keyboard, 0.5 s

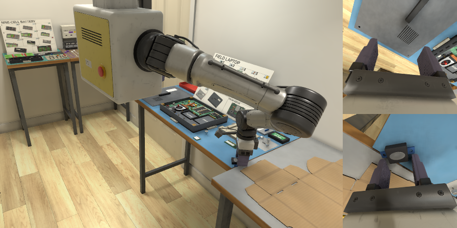R 295 604 860, 0 100 0, 12 0 99, 44. L -76 499 1507, 0 100 0, 88 0 -48, 79. Base. Camera 624, 1 44 90, 100 -3 0

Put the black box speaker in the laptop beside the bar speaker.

R> x12
